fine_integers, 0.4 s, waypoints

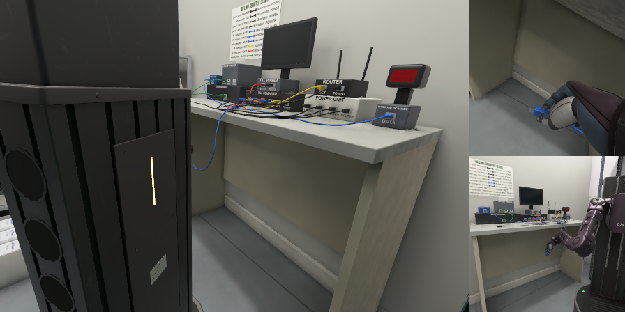R 78 -484 635, 22 -13 -97, -54 -84 -1, 0, tips 14 31 105, 15 49 106, 6 37 53, -9 36 47, -19 35 43. Base. Camera -382 261 939, 28 -91 -31, -95 -31 6
7806,-48426,63468,29258,-8678,3839,0,1444,3141,10454,1479,4863,10561,554,3741,5322,-861,3582,4709,-1850,3534,4265,0,0,0

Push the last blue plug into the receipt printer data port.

7851,-48459,73647,29253,-8674,3832,0,1686,4758,9842,1620,3400,9988,553,3696,5346,-870,3603,4706,-1820,3540,4265,-2,-2,0
